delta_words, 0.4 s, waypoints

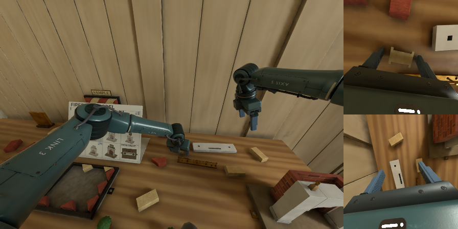R 333 286 416, 35 94 -1, -5 1 -100, 88. L 43 518 447, 11 94 32, 95 -1 -31, 84. Base. Camera 534, 0 52 85, 100 0 0

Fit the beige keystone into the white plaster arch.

R right 0 ccw 1 L right 0 tipaway 0 close 54 B500500500
